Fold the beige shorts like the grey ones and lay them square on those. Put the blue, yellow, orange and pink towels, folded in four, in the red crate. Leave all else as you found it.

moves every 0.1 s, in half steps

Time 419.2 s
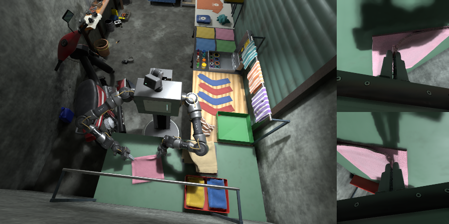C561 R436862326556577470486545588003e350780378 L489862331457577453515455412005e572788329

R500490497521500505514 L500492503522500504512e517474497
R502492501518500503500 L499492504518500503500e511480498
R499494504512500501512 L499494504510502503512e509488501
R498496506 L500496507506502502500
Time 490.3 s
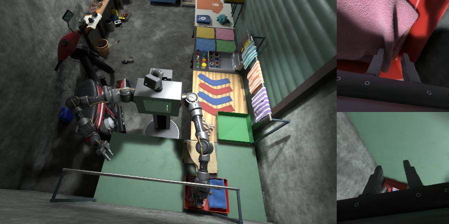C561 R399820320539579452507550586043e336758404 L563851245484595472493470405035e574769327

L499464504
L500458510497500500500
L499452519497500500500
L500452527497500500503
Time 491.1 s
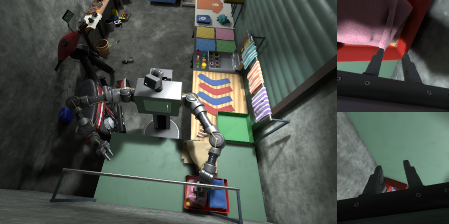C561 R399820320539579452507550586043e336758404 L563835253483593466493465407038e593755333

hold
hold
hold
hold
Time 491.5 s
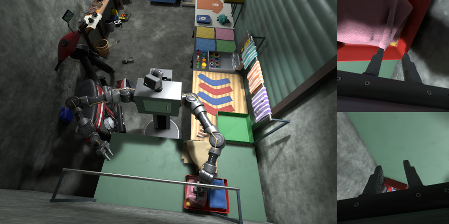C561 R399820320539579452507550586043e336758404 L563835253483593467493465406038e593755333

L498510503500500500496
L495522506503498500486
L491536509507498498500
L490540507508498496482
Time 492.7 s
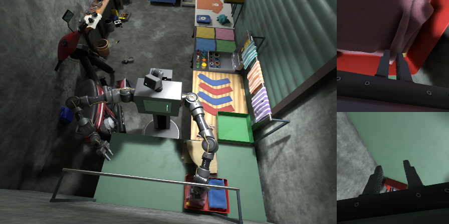C561 R399820320539579452507550586043e336758404 L560851252488596474493473404014e582765329

L500512483
L500514483
L499512482
L499514484500500500497
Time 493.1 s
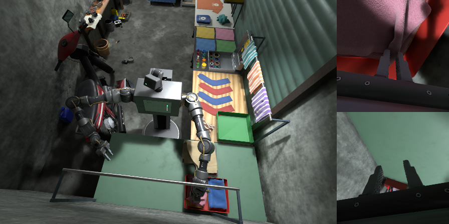C561 R399820320539579452507550586043e336758404 L560854249487596474493473404014e575769327

L499516487500500500496
L498516489500500500509
L499512492
L499506494
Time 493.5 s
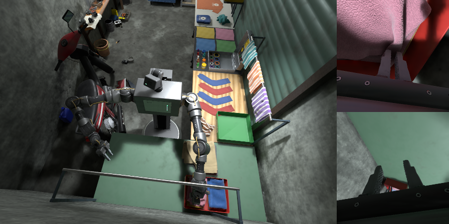C561 R399820320539579452507550586043e336758404 L560857247487596474493473404010e569773327

L502494497
L501484498
L500474500
L500468503497500500506
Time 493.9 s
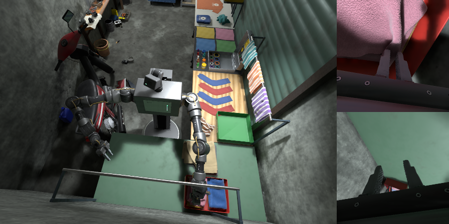C561 R399820320539579452507550586043e336758404 L560854246487596474493473404013e569772326

L501460508496500502500
L504454515495502504504
L505446524495502504500
L506444526495502504500
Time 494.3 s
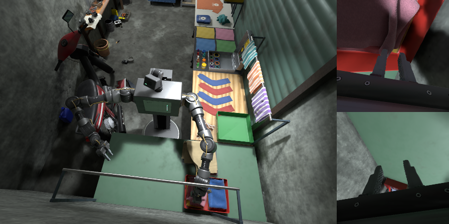C561 R399820320539579452507550586043e336758404 L560845249486594471493469405023e582763329

L504450525e553456519
L503464520499500502500
L502478511
L502492504500500503503
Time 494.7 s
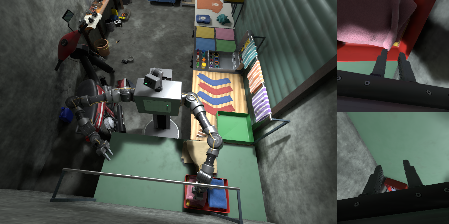C561 R399820320539579452507550586043e336758404 L561837253485594469493467406023e590756332

L500500500
hold
hold
hold
hold
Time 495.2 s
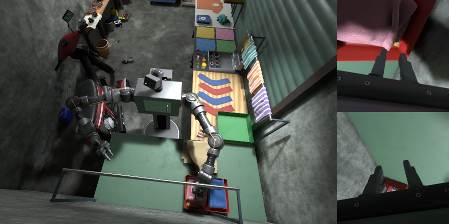C561 R399820320539579452507550586043e336758404 L561837253483594469493468406026e590756332

L496492512
L494480525498502503505
L489468539494502505500
L484460550494502508506
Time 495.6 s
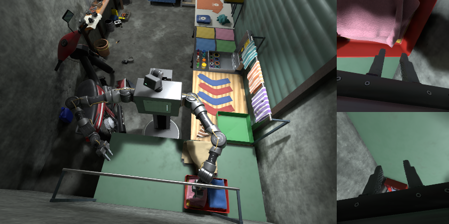C561 R399820320539579452507550586043e336758404 L560834257482593467493466406031e597754335

L477460555494504508500
L472460556494504508504
L467468555494504508500
L466470554495504506500e534486525
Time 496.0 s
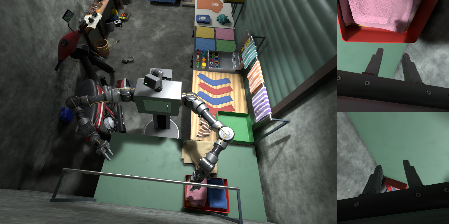C561 R399820320539579452507550586043e336758404 L554826269476590463493461408039e608751342

L463474555497504508500e526484522
L459478557499504509500
L455482559501502508500
L450482558501504508503
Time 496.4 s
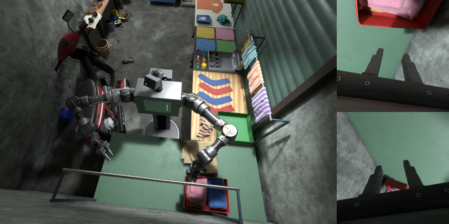C561 R399820320539579452507550586043e336758404 L546821280470588462493459409039e612749346

L446482557501504508500
L440482558501504508504
L435484559500504507500
L429486560500504507500
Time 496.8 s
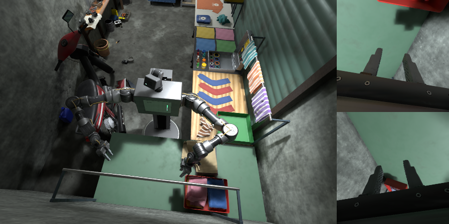C561 R399820320539579452507550586043e336758404 L533818293464586463493459409043e612748345

L426488557500504507500e475486484
L420490558501504508500e465484480
L418490559501504508500
L418492559501504508500
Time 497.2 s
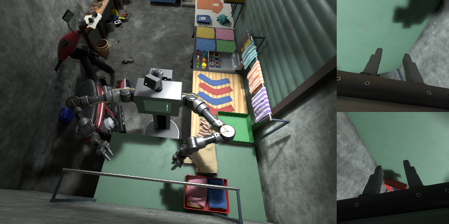C561 R399820320539579452507550586043e336758404 L517815305459584464493458409043e605745341

L431496547500504507500
L448500534
L471500519
hold
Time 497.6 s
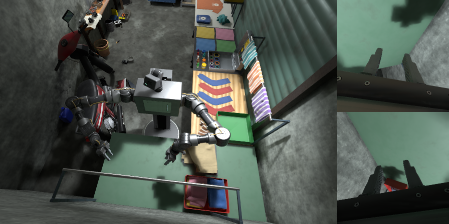C561 R399820320539579452507550586043e336758404 L506815312456583465493458410043e597744337

hold
hold
hold
hold
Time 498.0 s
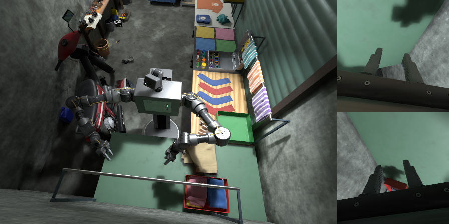C561 R399820320539579452507550586043e336758404 L506815312456582465493458410043e597744337

hold
hold
hold
hold
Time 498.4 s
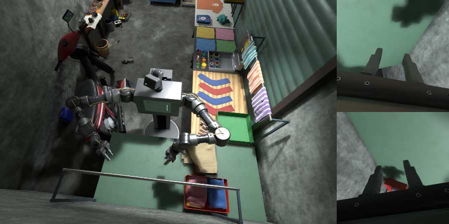C561 R399820320539579452507550586043e336758404 L506815312456583465493458410043e597744337

hold
hold
hold
hold
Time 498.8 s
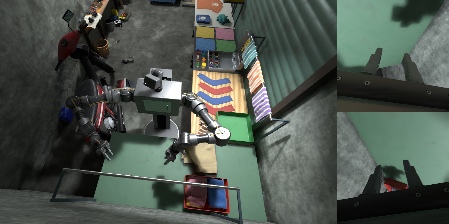C561 R399820320539579452507550586043e336758404 L506815312456583465493458410043e597744337

done
